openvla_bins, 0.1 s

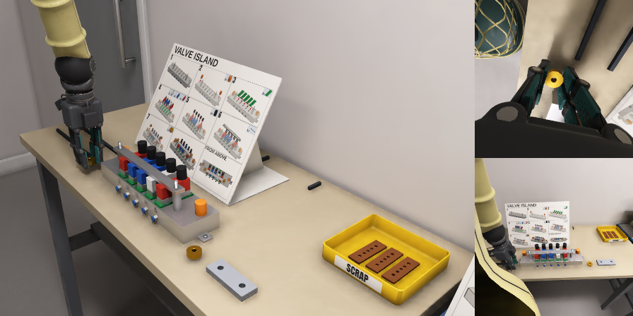R -367 -3 1182, -1 90 44, 77 -28 58, 25. Camera 570, 0 -89 -45

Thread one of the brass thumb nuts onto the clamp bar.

130 116 121 128 118 123 1
